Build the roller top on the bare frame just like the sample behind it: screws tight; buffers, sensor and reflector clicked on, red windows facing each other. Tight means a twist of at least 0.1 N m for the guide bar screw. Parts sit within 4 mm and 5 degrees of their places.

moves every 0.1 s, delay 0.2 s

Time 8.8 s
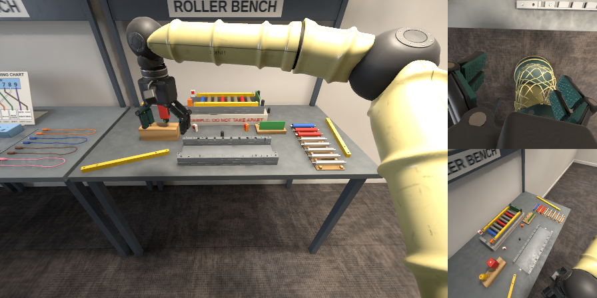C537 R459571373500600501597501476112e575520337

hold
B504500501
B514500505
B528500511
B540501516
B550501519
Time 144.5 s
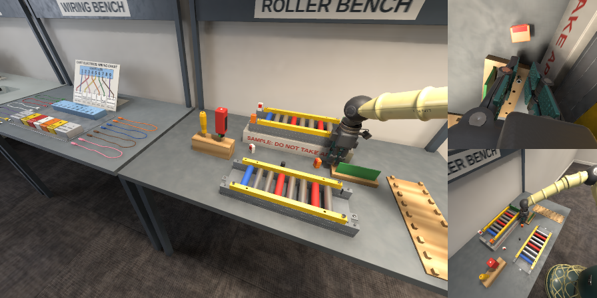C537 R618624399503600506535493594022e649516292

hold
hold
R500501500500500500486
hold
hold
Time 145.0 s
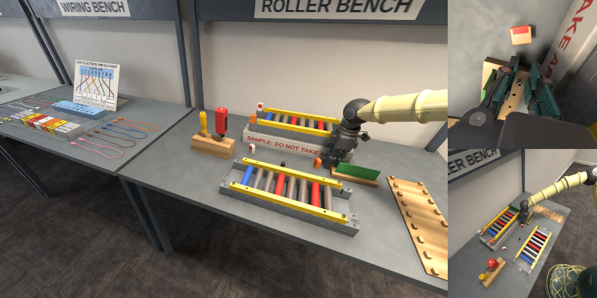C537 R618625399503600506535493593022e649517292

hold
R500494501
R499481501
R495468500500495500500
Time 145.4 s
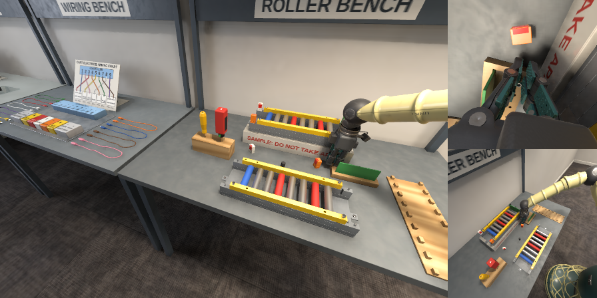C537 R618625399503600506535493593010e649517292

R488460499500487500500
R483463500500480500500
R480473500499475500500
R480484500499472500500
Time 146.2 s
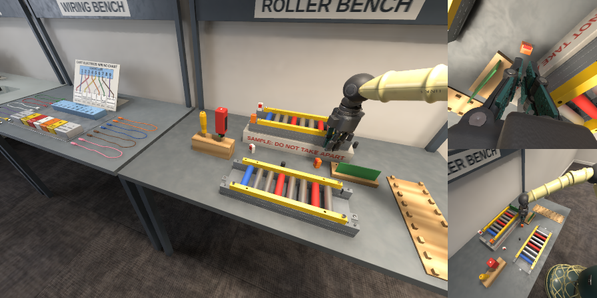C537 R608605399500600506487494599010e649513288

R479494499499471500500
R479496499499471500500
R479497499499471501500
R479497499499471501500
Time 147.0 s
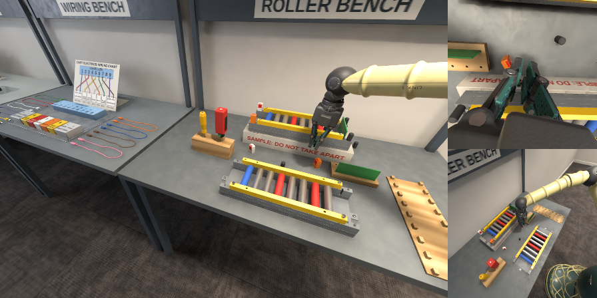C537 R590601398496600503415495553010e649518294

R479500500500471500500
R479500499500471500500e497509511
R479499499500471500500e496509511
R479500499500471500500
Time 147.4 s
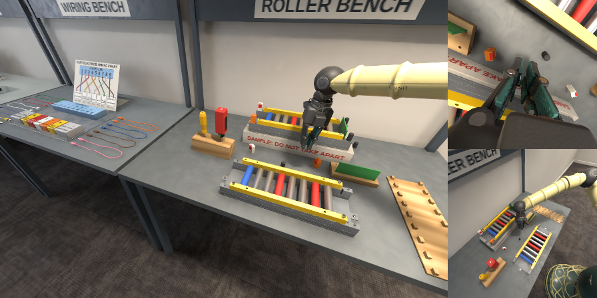C537 R581601398496600501401496511010e647520298

R479500499500471500500
R479500499500471500500
R479500499500472500500
R479500499500471500500
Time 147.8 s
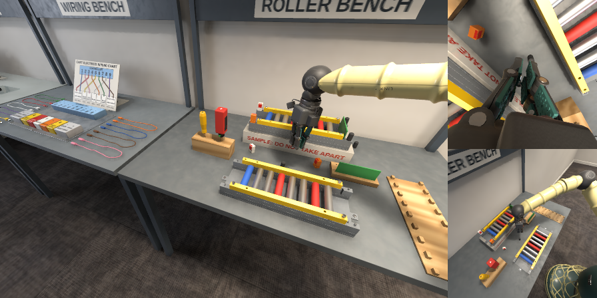C537 R572600397497600499405497468010e645523302

R479500499500471500500
R479500499500471500500
R479500499500471500500
R478500499501471500500
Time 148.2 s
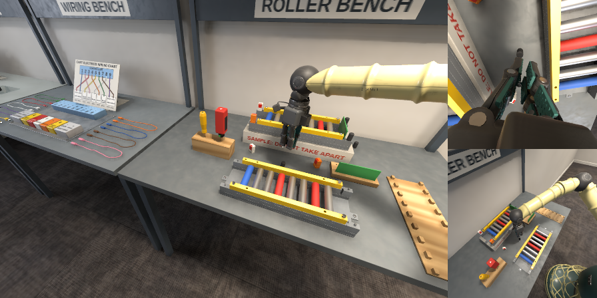C537 R564600397498600498428498431010e642525307

R479500499501471500500
R479500499500471501500
R479500500500471501500
R479500500501471500500
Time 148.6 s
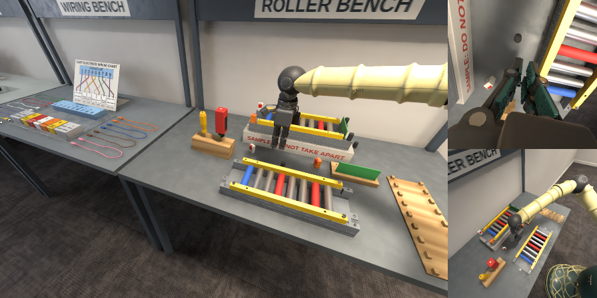C537 R554601396500600499464499407010e638527312

R479501499501471500500
R478501499500471500500
R478501499500471501500
R474502499500473501500
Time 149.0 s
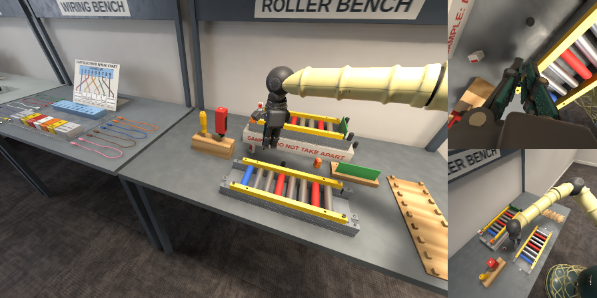C537 R545601396500600499507499400010e634530316

R469504498501475500500
R469507499501481500500
R476511499500490500500
R487511500
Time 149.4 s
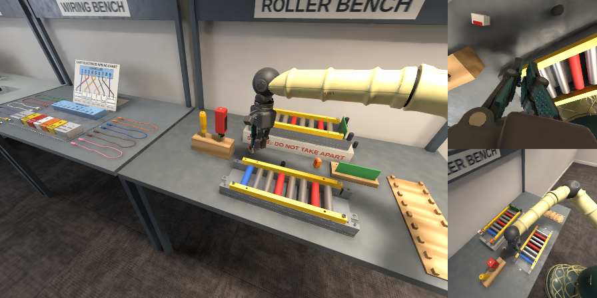C537 R534602395500600500546500411010e628532322

hold
R499500499
hold
hold
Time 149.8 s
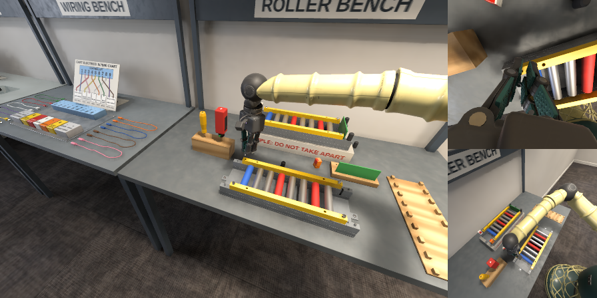C537 R527606395500600500554499416010e624534325

R500501500
R500503500499499501500
R500505499498499501500
R501506499498500500500
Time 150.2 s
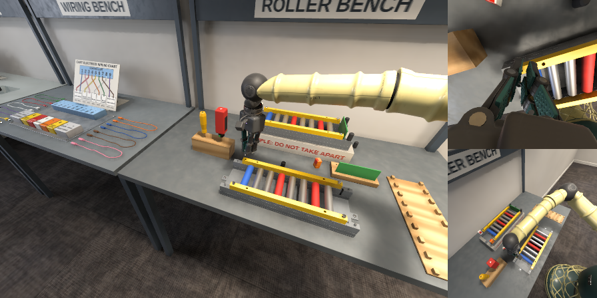C537 R528606395500600500554500416010e624534325

R500506498498500500500
R500505498
R500506499
R500506500
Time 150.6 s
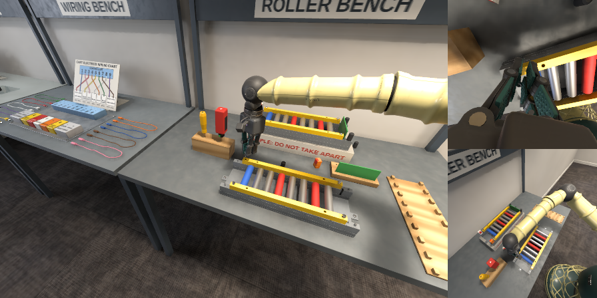C537 R528608395500600497555498416010e624536326

R499506500
R499505500
R500500500
hold
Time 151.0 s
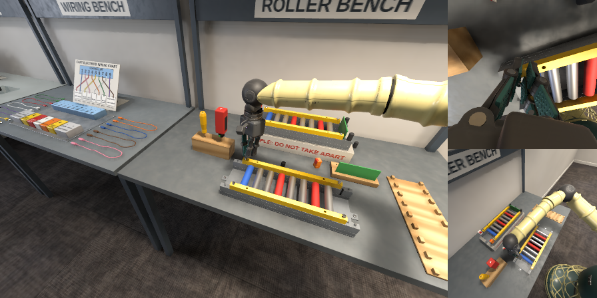C537 R528610395499600497555498416010e625537326

hold
hold
hold
hold
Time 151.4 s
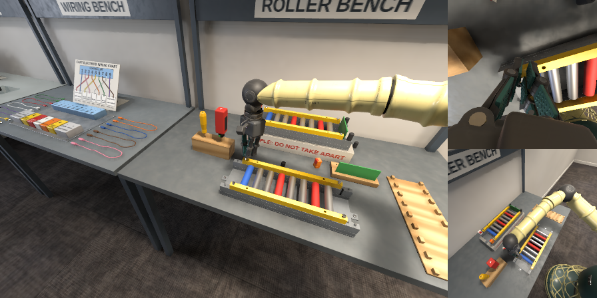C537 R528610395499600497555498416010e625537326

R500494500
R500489500
R499487500
R499490500
R500494500
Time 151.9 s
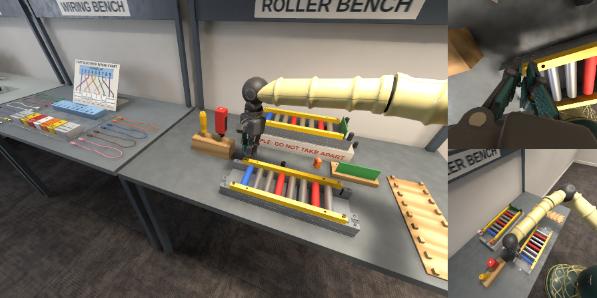C537 R528608395499600497555498416010e625536326

hold
hold
hold
hold
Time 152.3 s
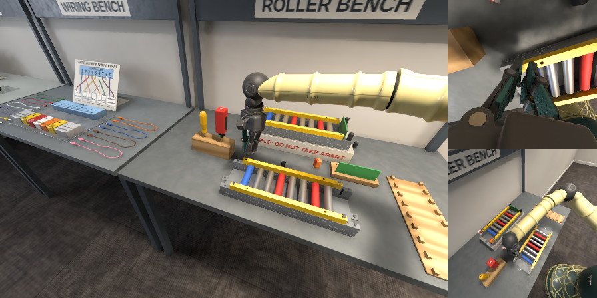C537 R528605395499600497555498416010e624534326

R500503500501500500500
R500505500502500500500
R500506500
R499505499502500500500
R499505500
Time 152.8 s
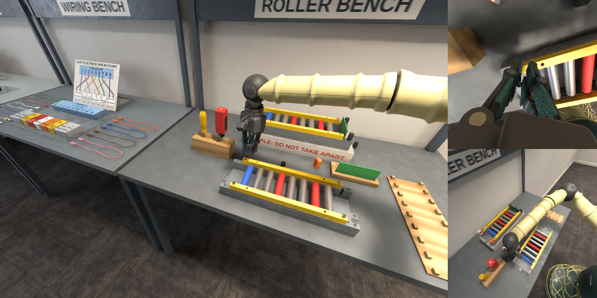C537 R528606395499600498555499416010e625535325

R500505500
R500506500
R500506500
R499506500
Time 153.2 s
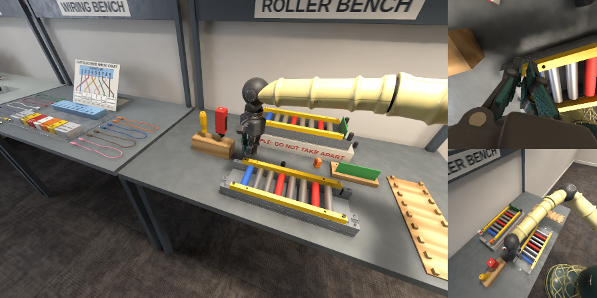C537 R528609395499600500555500416010e625535325

R499506499
R500506499
R500505500
R500505500
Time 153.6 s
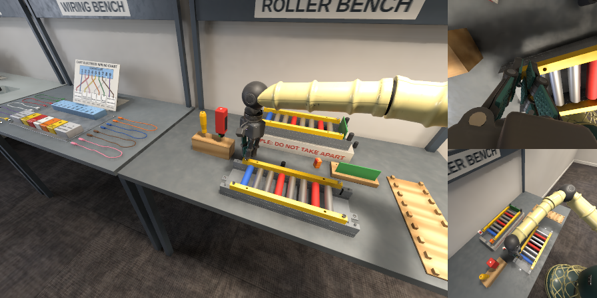C537 R528612394499600500555500416010e625537326

R499505500
R500505500
R500503500
R500500500
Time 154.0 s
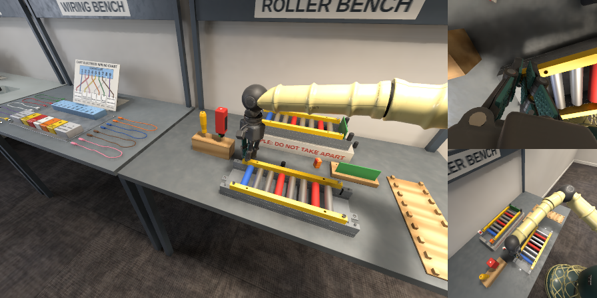C537 R528614395499600500555500416010e625538326

hold
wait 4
R500500500500500500540
R500500500500500499540
R500500500500500499540
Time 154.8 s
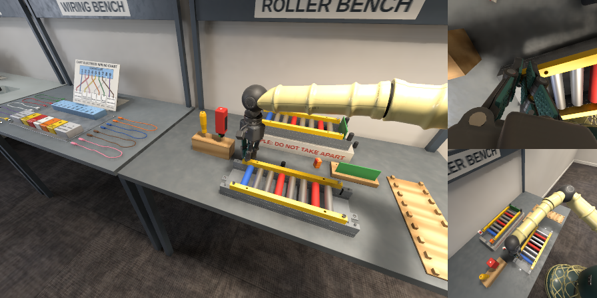C537 R528614395499600500555500416010e625538326

R500501500500500500539
R500500500
hold
R499498500
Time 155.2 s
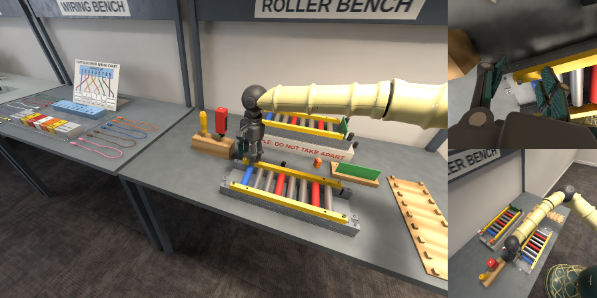C537 R528614395500600500555500416062e625538326

R499488500
R500474500
R499458501500496500500
R497446502500490500500
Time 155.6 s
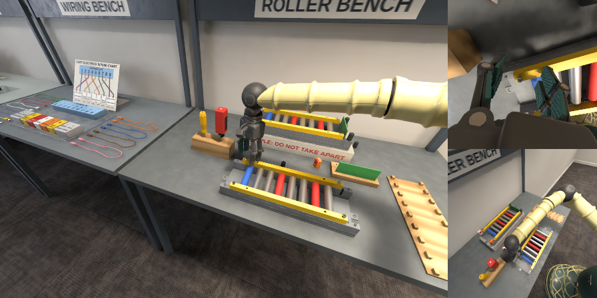C537 R528611395500600500555500416062e625537326

R494439506500486500500
R491438509500483500500
R485440516500482500500
R478446523500482500500
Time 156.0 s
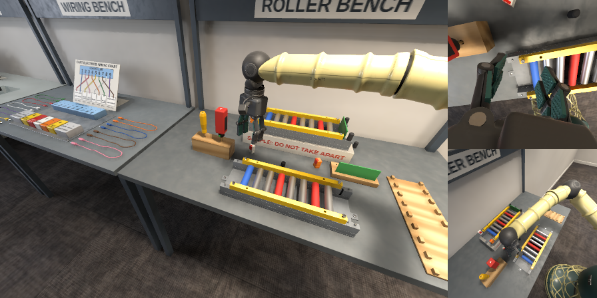C537 R526587396499600500567501426062e623528324

R467462533500482499500
R460480541500482499500
R458495544500484500500
R461503540501487500500
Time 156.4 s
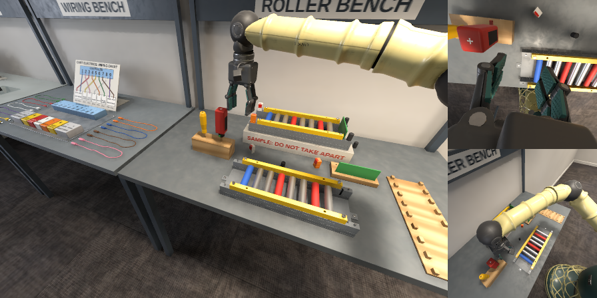C537 R515567407500600500585500447062e609522328

R471510529501492500500
R482514517
R493511508
hold
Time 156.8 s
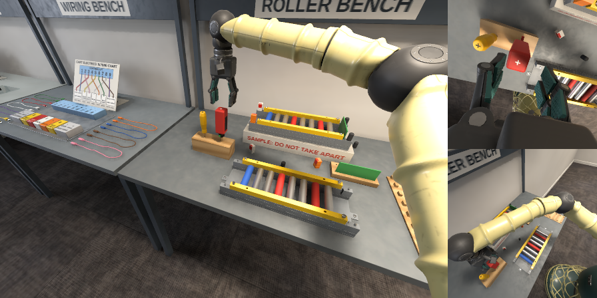C537 R501568422500600499592500461062e587526338

hold
R499510500
R499521501501501500500
R500531500
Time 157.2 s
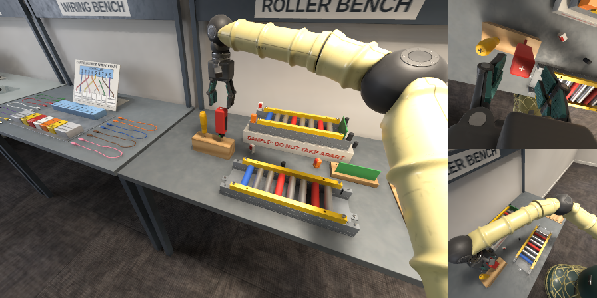C537 R500570423500600500592500461062e585528339

R500536500
R500536499
R499533500
R499525500
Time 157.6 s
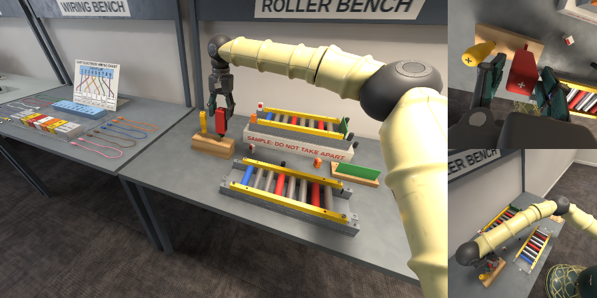C537 R500584423500600501592500460062e587533341

R500518499
R500509499
hold
R500499500
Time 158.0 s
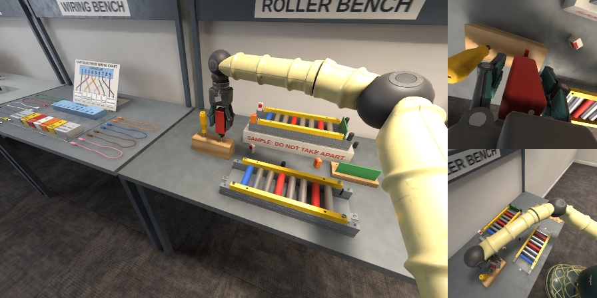C537 R500594423500600500592500460062e589538342

hold
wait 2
R500500500500500499460
R500500500500500499460
R499500500500500500460
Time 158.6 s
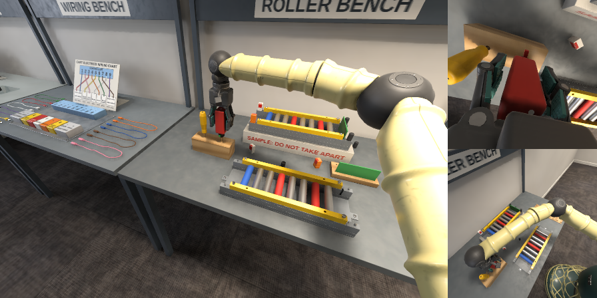C537 R500594423500600501592500460061e589538342

R499500500500500500490
R499493500500500500490
R500481500500500501490
R500465500
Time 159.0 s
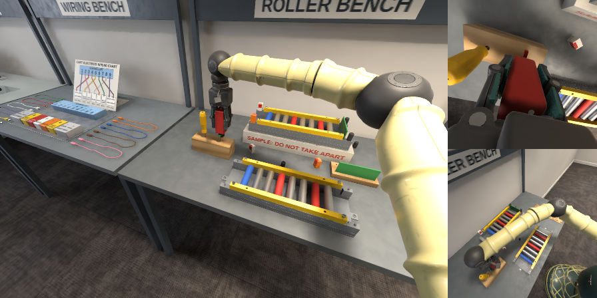C537 R500594423501600500592499460042e589538342

R500451499
R506450490
R520461474500500499500
R533477460
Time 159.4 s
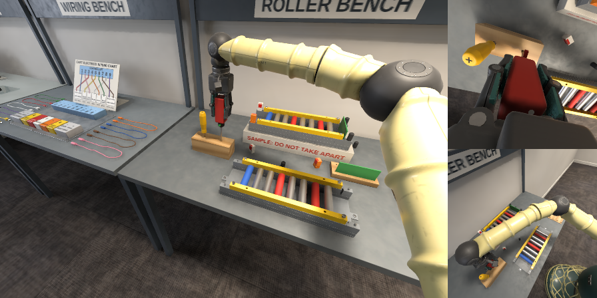C537 R500579423499600500592501460042e587533340

R539489453
R538497453
R535502456
R528506465498500500500
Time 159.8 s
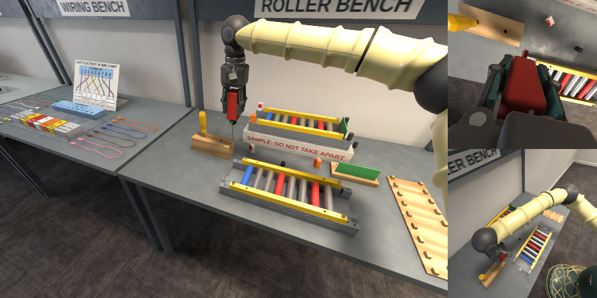C537 R514570406500600502592501460042e604525332

R518510477
R508510489
R502505496
hold
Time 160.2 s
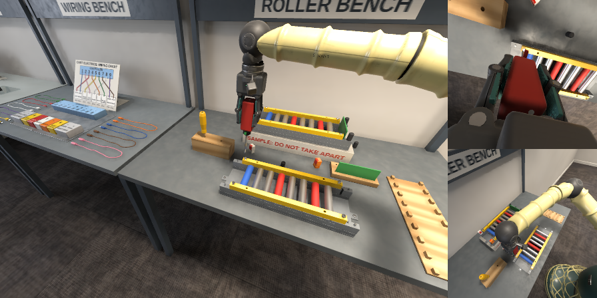C537 R524574393500600501592500460042e621525323

hold
R500499500
R500501500
R500504500
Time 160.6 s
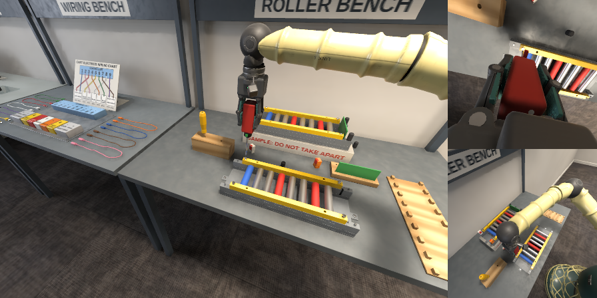C537 R525574393500600500592500460042e622525323

R501505500
R501506500
R500506500
R499506500
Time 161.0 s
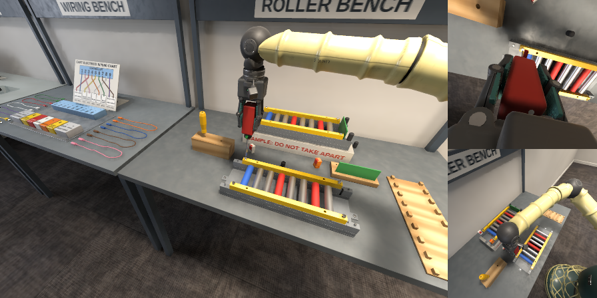C537 R525576393500600500592500460042e622526323

R499505500500501500500
R500507500
R500507500
R500508500
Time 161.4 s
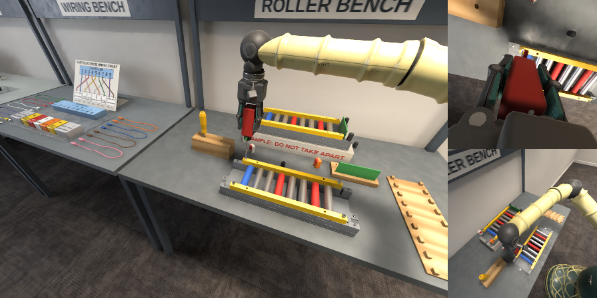C537 R525578393500600500591500459042e623527323

hold
hold
hold
hold
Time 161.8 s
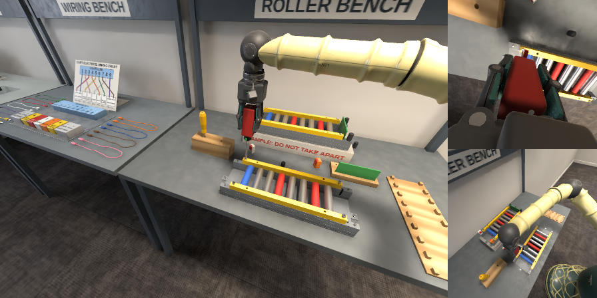C537 R525578393500600501591500459042e623527323

hold
hold
R500507501499501500500
R500508501
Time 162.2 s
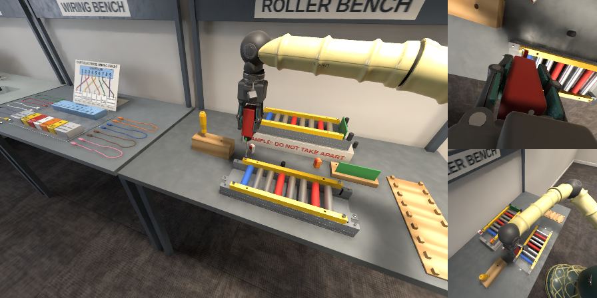C537 R525578393500600501591500459042e623527323

hold
hold
hold
hold
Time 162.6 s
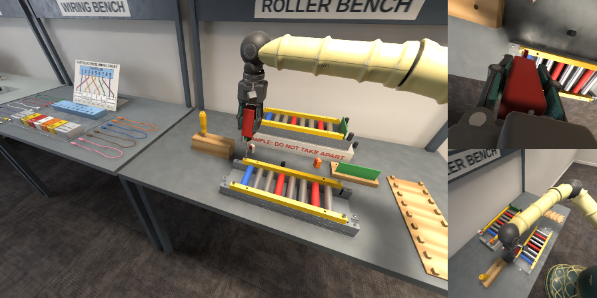C537 R525578393500600500591500459042e623527323

R500508500
hold
hold
R500507501499501500500
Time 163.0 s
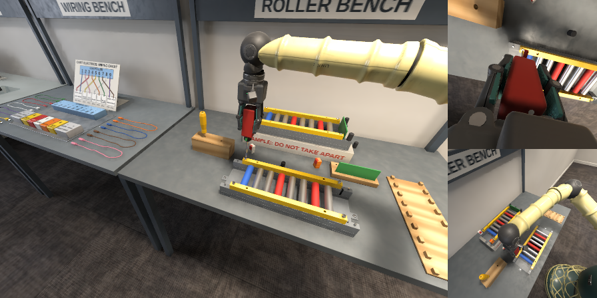C537 R525579393500600501591500459042e623527323

R500508500
hold
hold
hold
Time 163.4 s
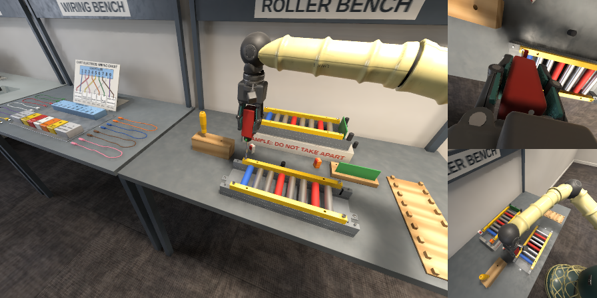C537 R525579393500600501591500458042e623527323

hold
R500508500
hold
R500507500499501500500
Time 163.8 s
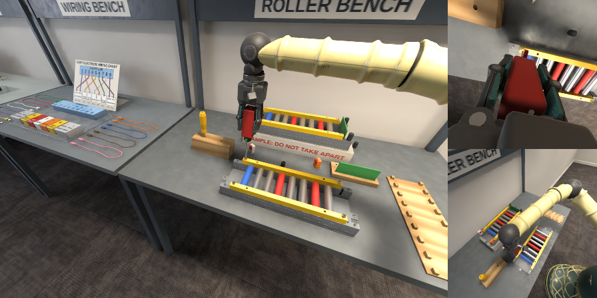C537 R525579393500600501591500458042e623527323

hold
R500508501
hold
R500499501500501500500
